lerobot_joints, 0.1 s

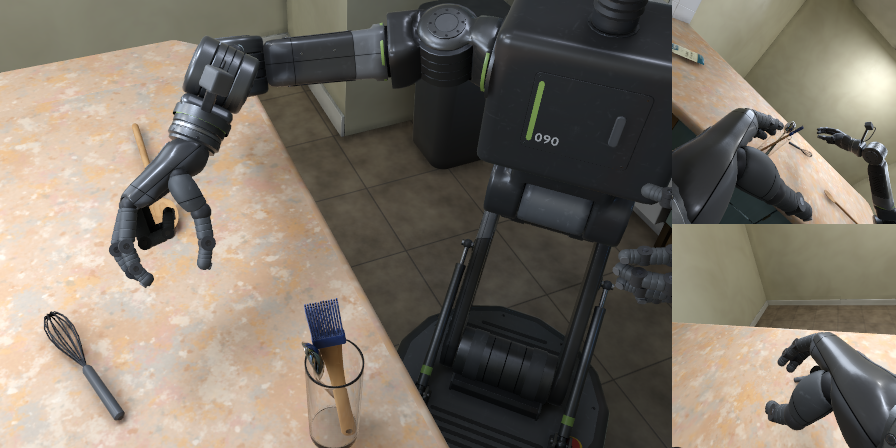R joints 72 68 -40 105 59 -74 92, 571 -366 209, 51 50 -70, 69 -72 -2, 48, tips 15 17 124, 24 80 125, 6 79 125, -10 40 65, -22 39 59. L joints 43 44 -7 136 -99 58 -90, 378 83 274, -9 -99 -14, -100 9 -2, 96, tips 15 12 123, 21 -106 124, 4 -106 125, -13 -107 122, -28 -104 102. Torso joints 253. Camera 958 -12 773, -65 -28 -71, -40 92 1
{"right_j1.pos": 72.2, "right_j2.pos": 67.6, "right_j3.pos": -39.7, "right_j4.pos": 105.0, "right_j5.pos": 59.1, "right_j6.pos": -73.6, "right_j7.pos": 92.0, "right_grip.pos": 50, "right_thumb_x.pos": 15.4, "right_thumb_y.pos": 16.6, "right_thumb_z.pos": 124.0, "right_index_x.pos": 23.6, "right_index_y.pos": 80.0, "right_index_z.pos": 125.2, "right_middle_x.pos": 6.1, "right_middle_y.pos": 79.4, "right_middle_z.pos": 124.7, "right_ring_x.pos": -10.2, "right_ring_y.pos": 40.3, "right_ring_z.pos": 65.4, "right_little_x.pos": -21.6, "right_little_y.pos": 39.0, "right_little_z.pos": 58.9, "left_j1.pos": 43.1, "left_j2.pos": 43.9, "left_j3.pos": -7.3, "left_j4.pos": 135.9, "left_j5.pos": -98.8, "left_j6.pos": 58.4, "left_j7.pos": -89.9, "left_grip.pos": 100, "left_thumb_x.pos": 15.0, "left_thumb_y.pos": 11.9, "left_thumb_z.pos": 123.1, "left_index_x.pos": 21.1, "left_index_y.pos": -105.6, "left_index_z.pos": 124.2, "left_middle_x.pos": 4.0, "left_middle_y.pos": -106.2, "left_middle_z.pos": 125.3, "left_ring_x.pos": -12.6, "left_ring_y.pos": -106.9, "left_ring_z.pos": 121.5, "left_little_x.pos": -28.2, "left_little_y.pos": -104.4, "left_little_z.pos": 102.2, "t1.pos": 253.2}

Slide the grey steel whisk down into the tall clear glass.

{"right_j1.pos": 73.7, "right_j2.pos": 69.5, "right_j3.pos": -42.8, "right_j4.pos": 95.2, "right_j5.pos": 64.6, "right_j6.pos": -70.1, "right_j7.pos": 75.4, "right_grip.pos": 56, "right_thumb_x.pos": 14.5, "right_thumb_y.pos": 12.6, "right_thumb_z.pos": 124.4, "right_index_x.pos": 23.6, "right_index_y.pos": 81.0, "right_index_z.pos": 125.2, "right_middle_x.pos": 6.1, "right_middle_y.pos": 81.7, "right_middle_z.pos": 125.2, "right_ring_x.pos": -10.3, "right_ring_y.pos": 40.2, "right_ring_z.pos": 65.7, "right_little_x.pos": -21.0, "right_little_y.pos": 39.7, "right_little_z.pos": 59.2, "left_j1.pos": 43.5, "left_j2.pos": 44.0, "left_j3.pos": -7.3, "left_j4.pos": 135.9, "left_j5.pos": -98.8, "left_j6.pos": 58.5, "left_j7.pos": -89.7, "left_grip.pos": 100, "left_thumb_x.pos": 15.0, "left_thumb_y.pos": 11.9, "left_thumb_z.pos": 123.1, "left_index_x.pos": 21.1, "left_index_y.pos": -105.6, "left_index_z.pos": 124.2, "left_middle_x.pos": 4.0, "left_middle_y.pos": -106.2, "left_middle_z.pos": 125.3, "left_ring_x.pos": -12.6, "left_ring_y.pos": -106.9, "left_ring_z.pos": 121.5, "left_little_x.pos": -28.2, "left_little_y.pos": -104.4, "left_little_z.pos": 102.2, "t1.pos": 251.8}
